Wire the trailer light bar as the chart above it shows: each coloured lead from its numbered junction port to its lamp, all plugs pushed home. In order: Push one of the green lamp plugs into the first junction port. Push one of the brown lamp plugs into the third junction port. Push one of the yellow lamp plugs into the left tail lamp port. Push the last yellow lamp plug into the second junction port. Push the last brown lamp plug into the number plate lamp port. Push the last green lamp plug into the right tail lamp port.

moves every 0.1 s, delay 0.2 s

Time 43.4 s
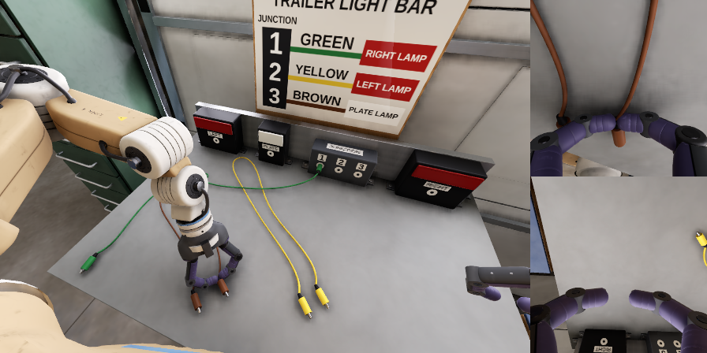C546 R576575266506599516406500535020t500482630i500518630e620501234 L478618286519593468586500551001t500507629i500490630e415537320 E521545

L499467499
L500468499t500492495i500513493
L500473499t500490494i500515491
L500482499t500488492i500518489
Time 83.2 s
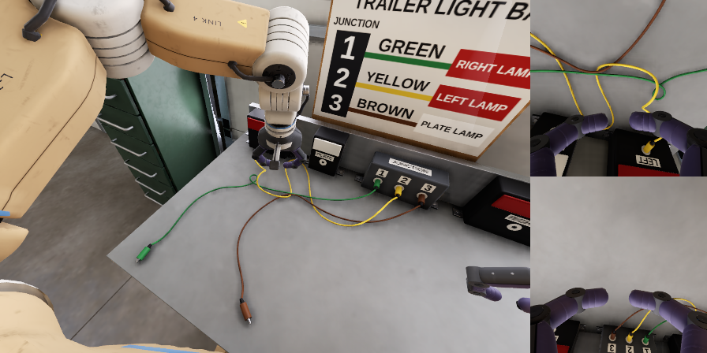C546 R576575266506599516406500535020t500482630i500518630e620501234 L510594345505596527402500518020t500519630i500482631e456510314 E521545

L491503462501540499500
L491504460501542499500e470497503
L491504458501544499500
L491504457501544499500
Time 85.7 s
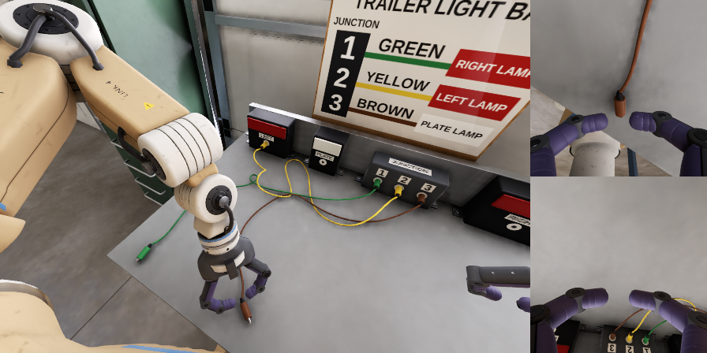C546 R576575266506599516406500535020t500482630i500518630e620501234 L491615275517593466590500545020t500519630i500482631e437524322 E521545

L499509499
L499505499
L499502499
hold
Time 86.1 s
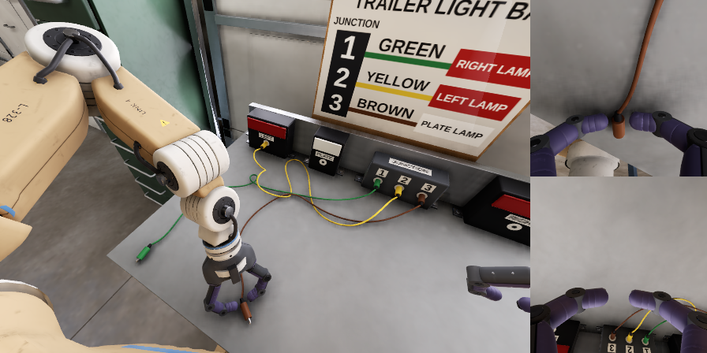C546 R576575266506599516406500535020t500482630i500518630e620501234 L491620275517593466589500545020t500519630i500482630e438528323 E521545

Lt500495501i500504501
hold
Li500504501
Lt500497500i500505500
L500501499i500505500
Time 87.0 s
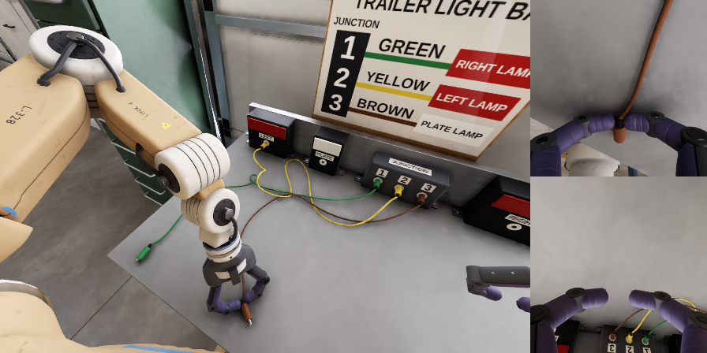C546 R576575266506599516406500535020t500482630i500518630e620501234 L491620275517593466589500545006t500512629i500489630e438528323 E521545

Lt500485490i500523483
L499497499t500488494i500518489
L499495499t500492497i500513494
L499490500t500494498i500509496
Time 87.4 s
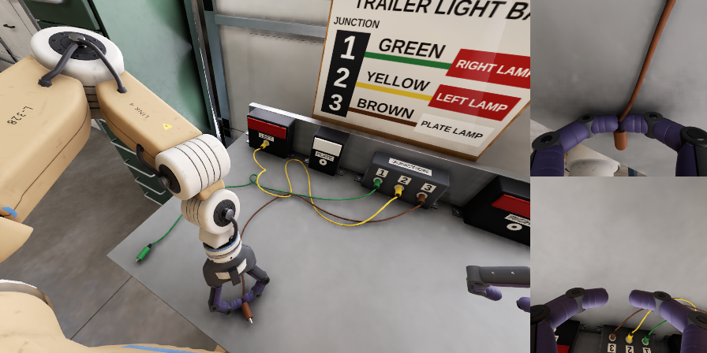C546 R576575266506599516406500535020t500482630i500518630e620501234 L491621275517593466589500545001t500510627i500493628e438528323 E521545

L499485499t500493497i500511495
L499480499i500511494
L500477499e496480495
L500481499
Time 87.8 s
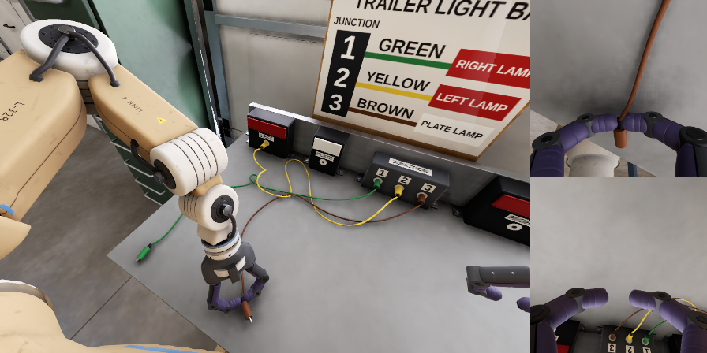C546 R576575266506599516406500535020t500482630i500518630e620501234 L490616275517593467589500545002t500510629i500492630e437524322 E521545

hold
hold
hold
L502494504499496501500
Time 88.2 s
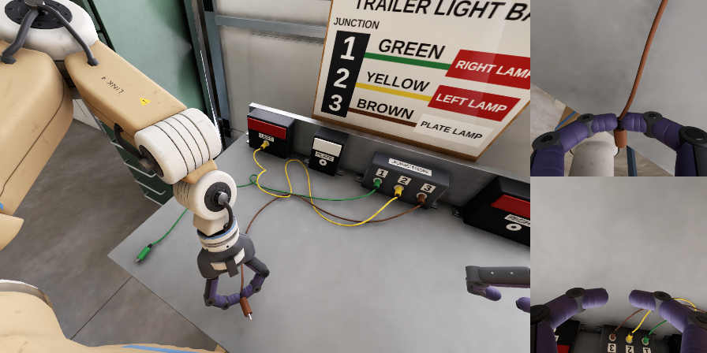C546 R576575266506599516406500535020t500482630i500518630e620501234 L491611275517593467589500545002t500510629i500492630e436520321 E521545

L506489509499491502500
L511482518499484504500
L516478526498476505500
L521480534496469506500t500491495i500513492
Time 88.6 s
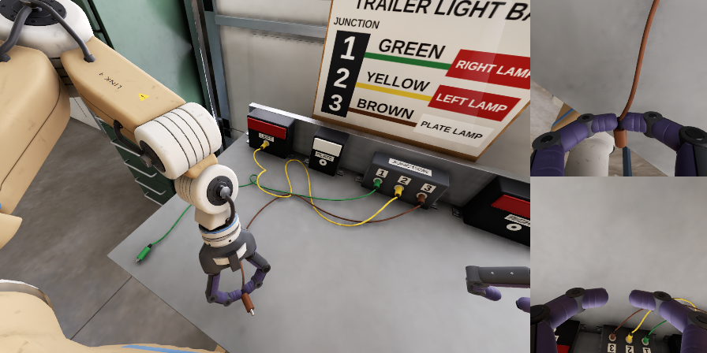C546 R576575266506599516406500535020t500482630i500518630e620501234 L492608277518593467585502552002t500510629i500492630e435517320 E521545

L524486539495465507500t500490494i500515491
L527493544494462507500t500488492i500518488
L529498545493460506500t500487491i500520486e508506503
L528501546492459504500t500485490i500522484e509509503
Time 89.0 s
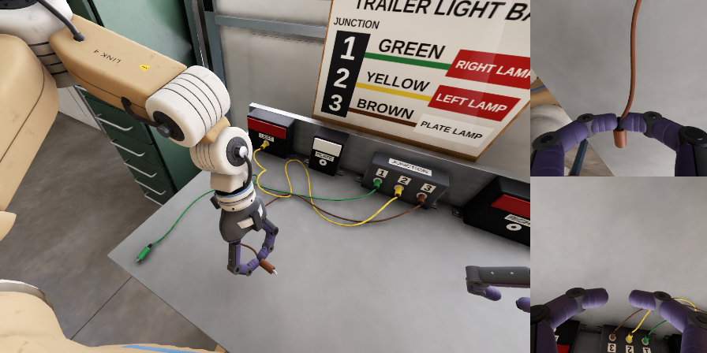C546 R576575266506599516406500535020t500482630i500518630e620501234 L502602293523593471554513583001t500510629i500492630e434516320 E521545

L528501546492458503500t500484489i500524482
L528501546492459502500
L528502546491459501500
L528502547491458499500
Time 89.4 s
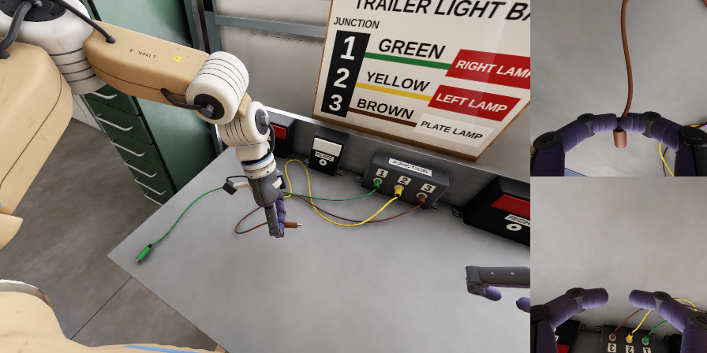C546 R576575266506599516406500535020t500482630i500518630e620501234 L514602312533591476498526596000t500509629i500492629e438520321 E521545

L527502545492459497500
L527503544493461496500
L527505543493462496500
L524509538495471496500
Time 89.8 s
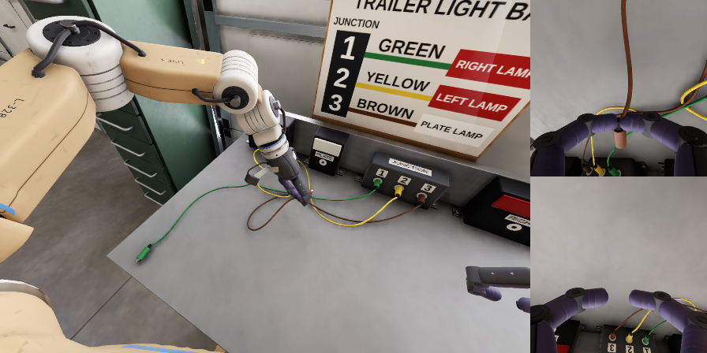C546 R576575266506599516406500535020t500482630i500518630e620501234 L525603332545588486447539575000t500509629i500492629e444528322 E521545

L521513534498479496500
L516515527500487497500
L512514521501493498500
L507509513501497499500
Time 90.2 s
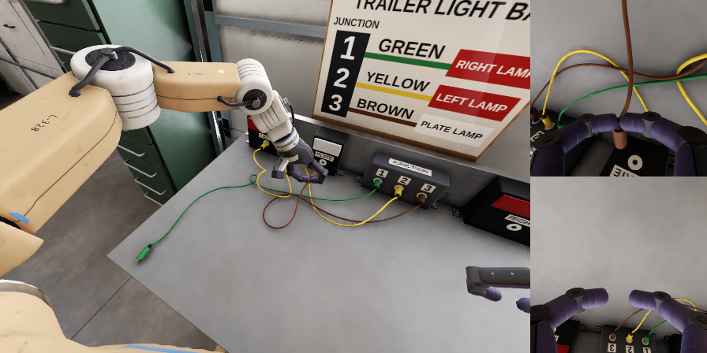C546 R576575266506599516406500535020t500482630i500518630e620501234 L535607348552585498425546548000t500509629i500492629e452535322 E521545

L504504506
L502500502t500486490i500523484
Lt500489493i500518489
Lt500493496i500513493
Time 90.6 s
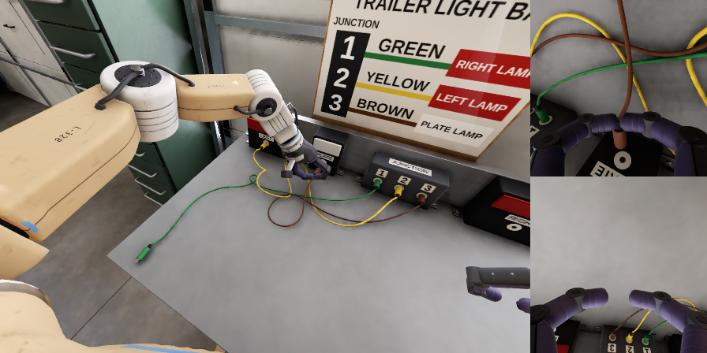C546 R576575265506599516406500535020t500482630i500518630e620501233 L538611353553585501424547544000t500509629i500492629e456538321 E521545

Li500512493
hold
hold
L498498499
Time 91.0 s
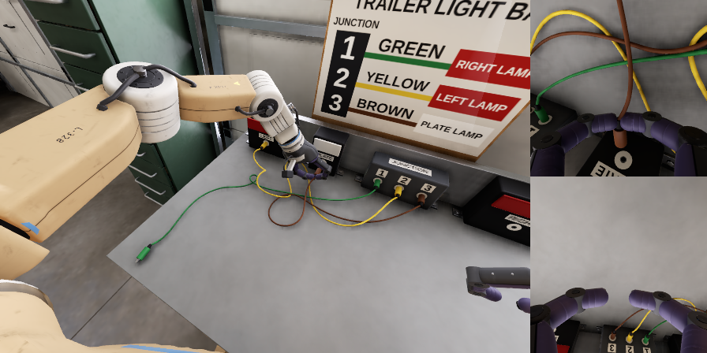C546 R576575265506599516406500535020t500482630i500518630e620501233 L538611353553585501424547545001t500510630i500492630e456538321 E521545

hold
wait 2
L501499503
L503500508500501500500
L504500509
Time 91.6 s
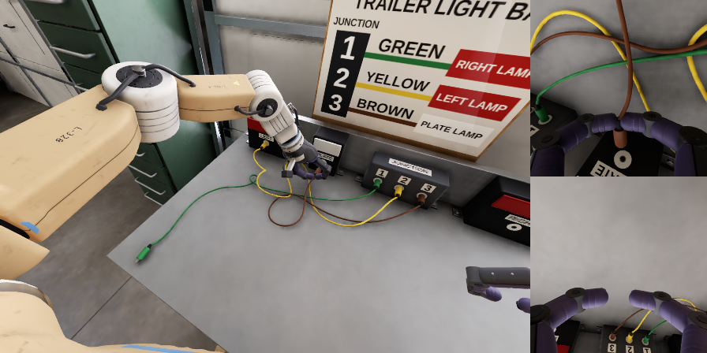C546 R576575265506599516406500535020t500482630i500518630e620501233 L538611353553585501424547545001t500510630i500492630e457538321 E521545

L504499508
L503498506
L503498506
L502498505
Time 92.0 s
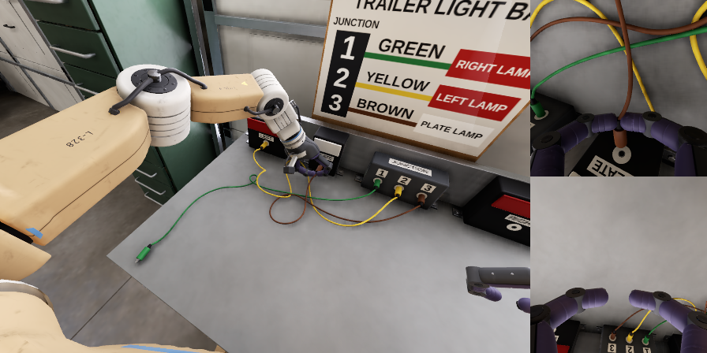C546 R576575265506599516406500535020t500482630i500518630e620501233 L540611357553585500424547545001t500510630i500492630e463538318 E521545

L502499504
L502499504
L502498506t500491495i500514492
L503497506t500490494i500516490
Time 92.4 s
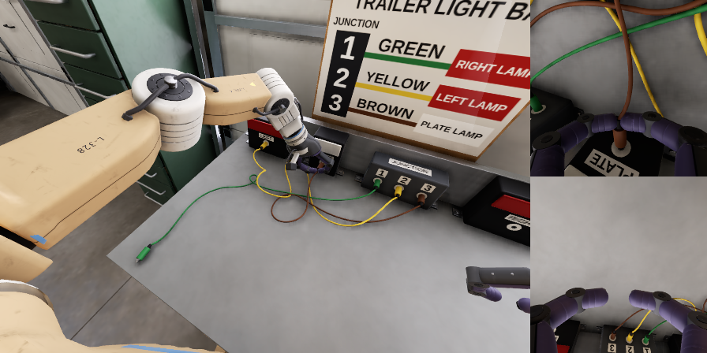C546 R576575265506599516406500535020t500482630i500518630e620501234 L542611360553585500424547545001t500510630i500492630e468540316 E521545

L503496507t500488492i500519487
L502496508t500486491i500521486
L501496506t500485489i500523483
Lt500484488i500525481
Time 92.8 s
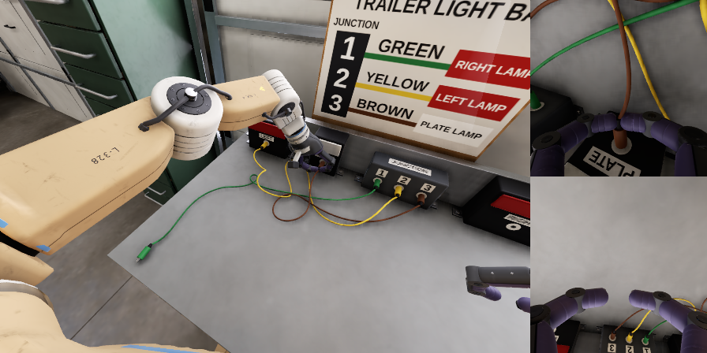C546 R576575266506599516406500535020t500482630i500518630e620501234 L543611362553585500424547545001t500509629i500492630e474542313 E521545

L501496506
hold
Lt500484489i500525482
L500496505
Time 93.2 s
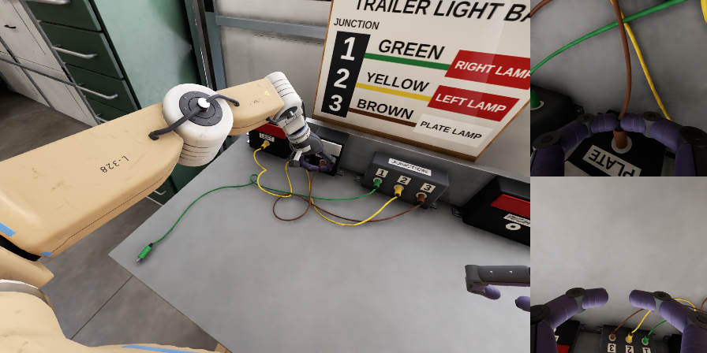C546 R576575266506599516406500535020t500482630i500518630e620501235 L544612362553585499424547545001t500509629i500492629e476543313 E521545

L499497503
L498498500
L498498499
L497498498
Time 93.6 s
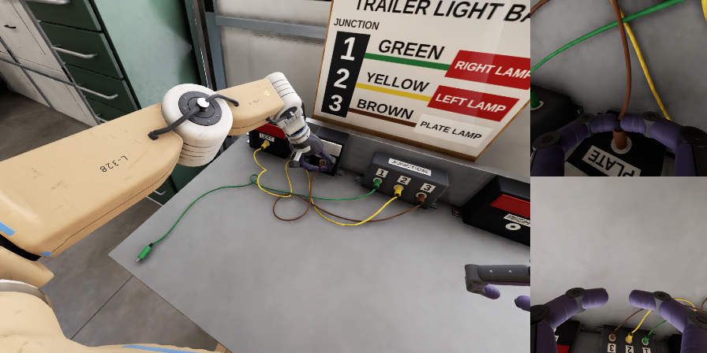C546 R576575266506599516406500535020t500482630i500518630e620501235 L543612362553585500424547545001t500509629i500492629e474542314 E521545

hold
L498498498
hold
hold
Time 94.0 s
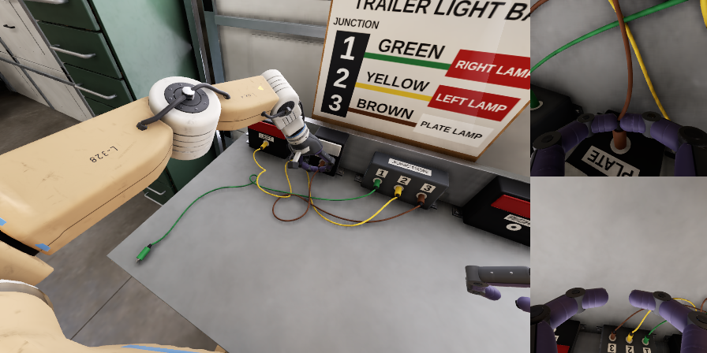C546 R576575266506599516406500535020t500482630i500518630e620501234 L543612361553585501424547545000t500509629i500492629e471541315 E521545

Lt500486491i500522485
Lt500495496i500510493
Lt500506501i500496500
Lt500509501i500490501
Lt500510501i500489501
Lt500506501
Lt500502500i500497500
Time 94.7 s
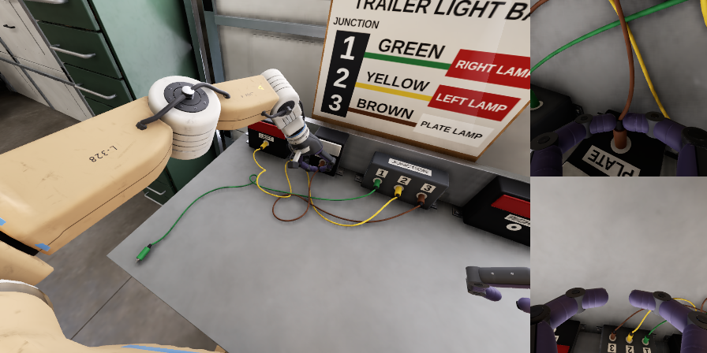C546 R576575266506599516406500535020t500482630i500518630e620501234 L543612361553585501424547545012t500516630i500487630e471541315 E521545

Lt500499500
L497497498i500501500
L496494497
L492490496
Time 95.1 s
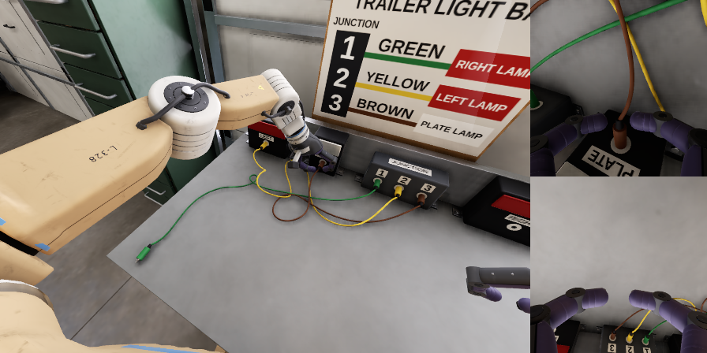C546 R576575265506599516406500535020t500482630i500518630e620501233 L543611361553585501424547545021t500519630i500481630e471541315 E521545

L486484495500501500500
L479477491500504500500
L472473486501508501500
L464473482502514502500
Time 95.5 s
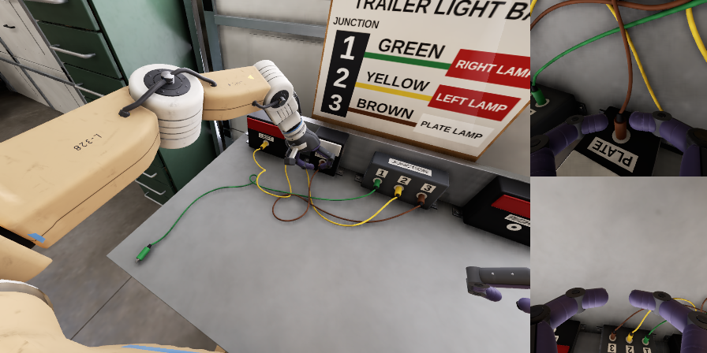C546 R576575265506599516406500535020t500482630i500518630e620501233 L538606360553585500425547547020t500518630i500482630e462536319 E521545

L458474479502520502500
L455481476502526502500
L451488473504533503500
L448496472505538503500
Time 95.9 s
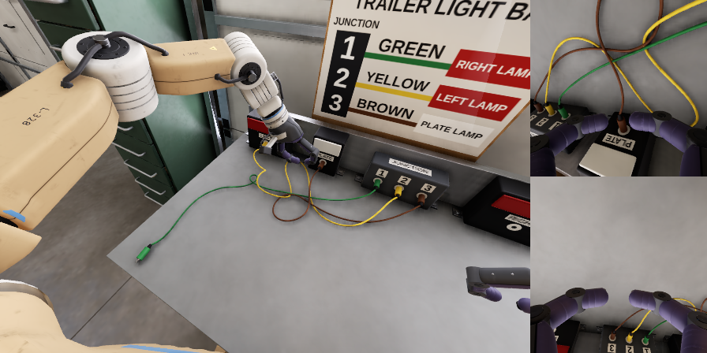C546 R576575265506599516406500535020t500482630i500518630e620501233 L523596352550586491439543567020t500518630i500482630e445527322 E521545

L447501471505540503500e479480496
L445503470506542502500
L445503470506542501500
L445503470506542500500
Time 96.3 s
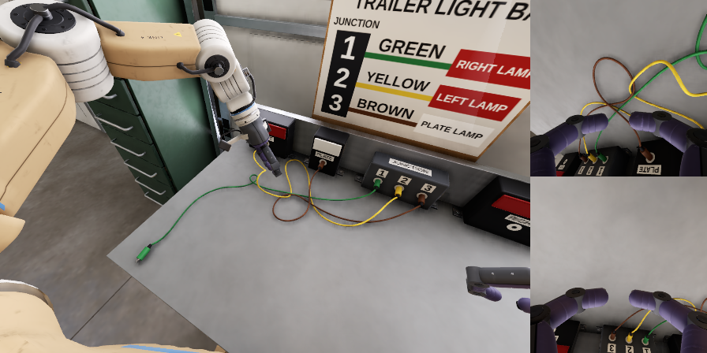C546 R576575265506599516406500535020t500482630i500518630e620501233 L502596340537589475482534592020t500518630i500482630e433519320 E521545

L445503470506542499500
L445504470506542497500e477492493
L446504470505542497500e474498494
L446503470504542496500e473503494
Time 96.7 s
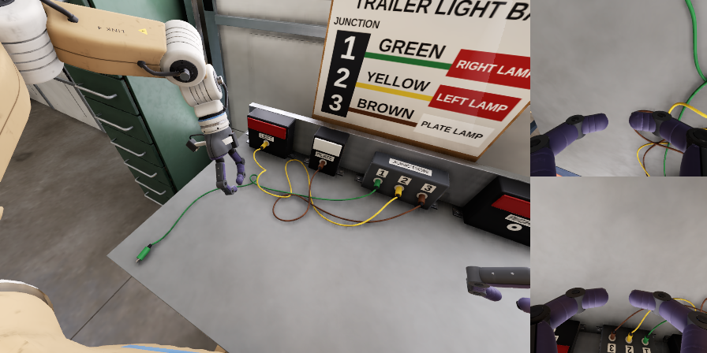C546 R576575266506599516406500535020t500482630i500518630e620501234 L479597328522592466538524589020t500518630i500482630e422513317 E521545

L446503471503542496500
L446503470503542495500
L445503470502543495500
L447504471501542494500
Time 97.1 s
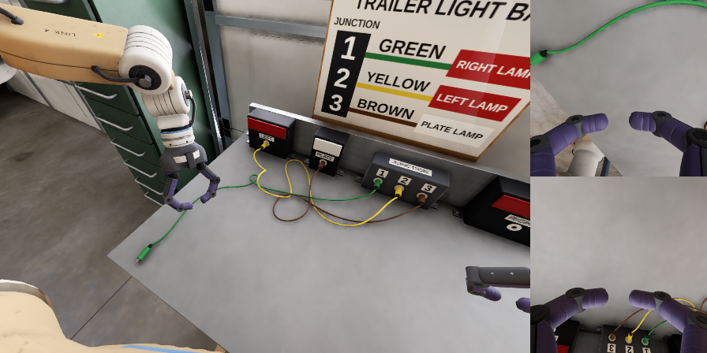C546 R576575266506599516406500535020t500482630i500518630e620501234 L457599316508593464583514554020t500518630i500482630e408513312 E521545

L450506472499542494500
L459511476499541494500
L471518483498539495500
L484520490498532497500e508504507
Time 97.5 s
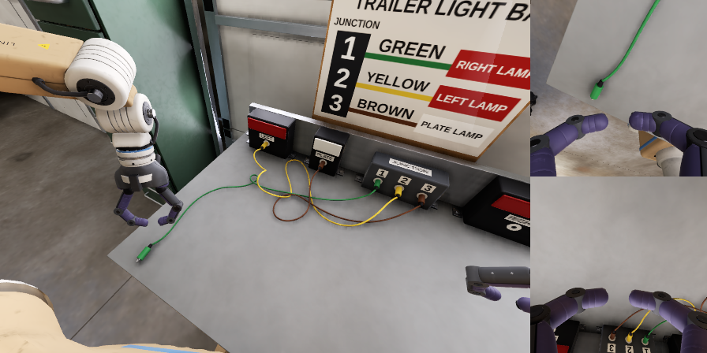C546 R576575266506599516406500535020t500482630i500518630e621501234 L437603305495593464600505499020t500518630i500482630e397514306 E521545

L494517495498523498500e512502509
L499510498499513499500
hold
hold
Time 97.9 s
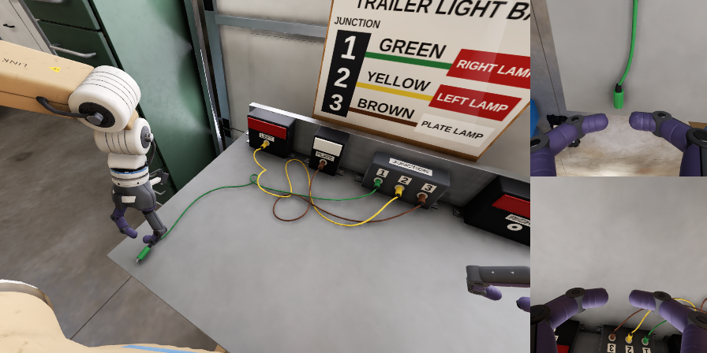C546 R576575266506599516406500535020t500482630i500518630e620501234 L433609303486593465594500465020t500518630i500482630e400515309 E521545

hold
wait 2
L502499498
hold
L501498499
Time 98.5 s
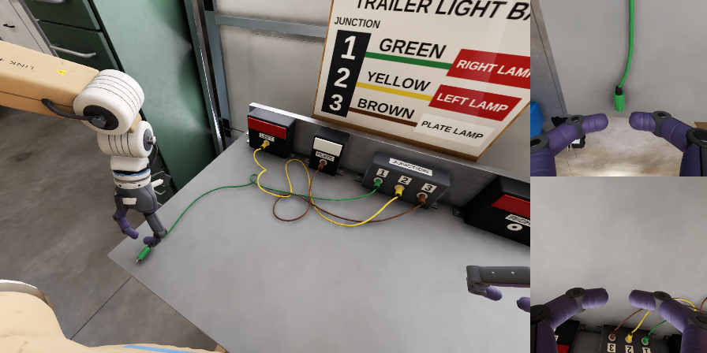C546 R576575266506599516406500535020t500482630i500518630e620501234 L433610303486593465593500464020t500518630i500482630e401515309 E521545

hold
hold
L499509499
L499519500500500499500
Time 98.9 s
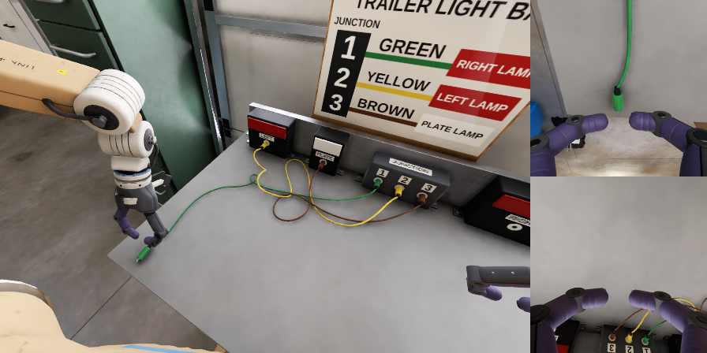C546 R576575266506599516406500535020t500482630i500518630e620501234 L433610303486593465593500464020t500518630i500482630e401515309 E521545

L499521500e500519507
L500517500e501517506
L500512499e503512505
L500508499
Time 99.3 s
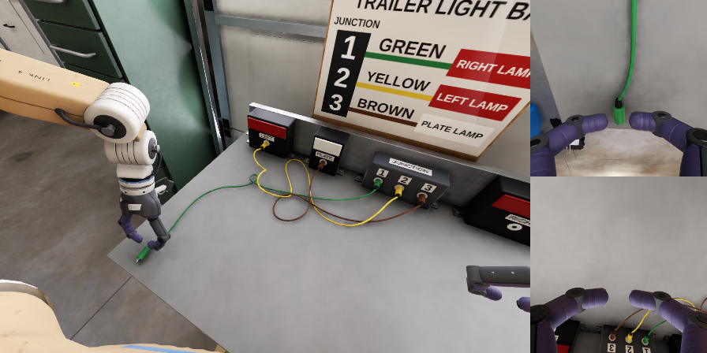C546 R576575266506599516406500535020t500482630i500518630e620501234 L433617303487593464593499464020t500518630i500482630e401522312 E521545

L500505499
L500503498
hold
Li500500501
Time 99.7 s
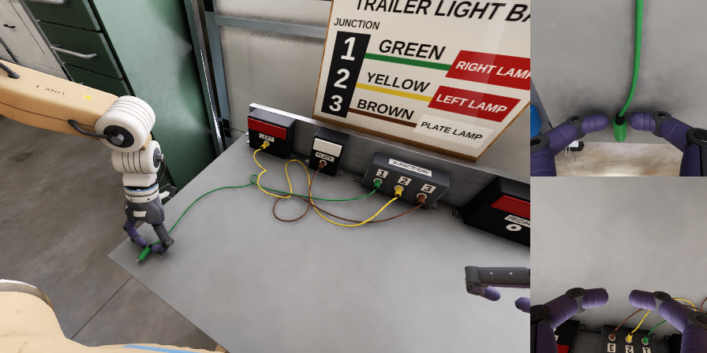C546 R576576266506599516406500535020t500482630i500518630e620501234 L433621303487593465593500464019t500518629i500482630e401524313 E521545

Lt500497501i500504501
hold
Lt500496501i500504501
Lt500497501i500504501
Li500504501
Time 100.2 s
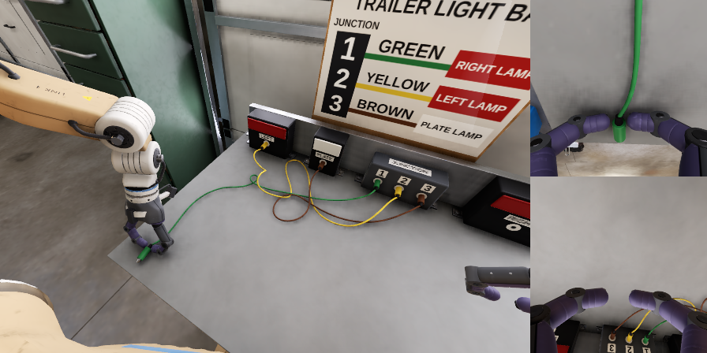C546 R576576266506599516406500535020t500482630i500518630e620501234 L433621304487593465593500464013t500515629i500485630e401524313 E521545

Lt500497501i500504501
Li500504501
Lt500500501i500502501
Lt500496497i500509495
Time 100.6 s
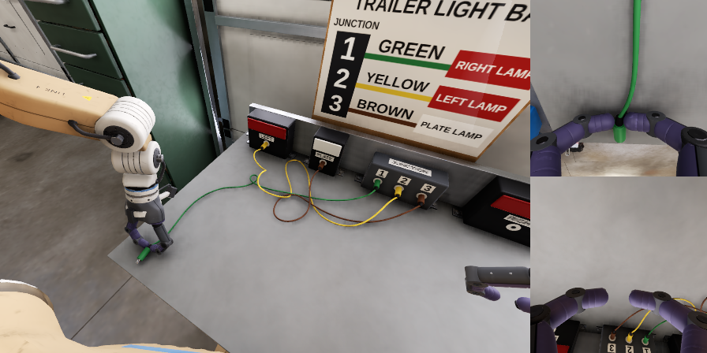C546 R576576266506599516406500535020t500482630i500518630e620501234 L433621304487593465593500464007t500512630i500489630e401524313 E521545

Lt500490492i500518487
Lt500485489i500524481
L500497499t500485490i500523483
L500492499t500488494i500518489
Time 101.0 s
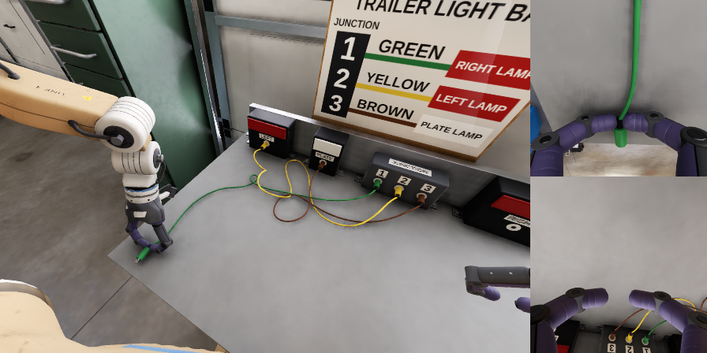C546 R576575266506599516406500535020t500482630i500518630e620501234 L433621303487593465593500464001t500511628i500493628e401524313 E521545

L500485499t500492497i500513494
L500479499t500494498i500510496
L500471499t500493497i500511495
L500467498i500511494
